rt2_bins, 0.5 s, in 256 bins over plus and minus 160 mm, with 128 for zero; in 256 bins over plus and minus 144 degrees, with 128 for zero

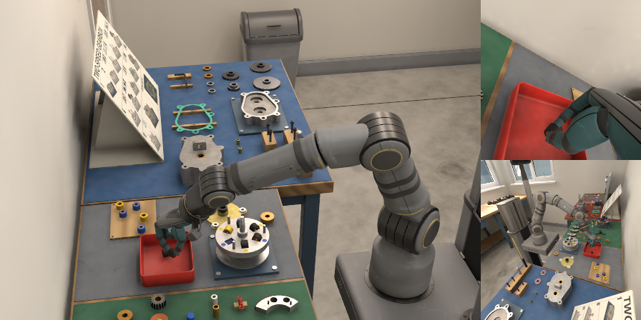R 544 -53 49, -1 0 -100, 82 -57 0, 2, tips 13 30 104, 13 52 105, 6 37 53. Base. Camera 547 993 979, -12 -82 -56, -99 15 -1

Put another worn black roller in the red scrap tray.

0 129 129 120 128 128 128 255 128 128 128 128 128 128 128 128 128 128 128 128
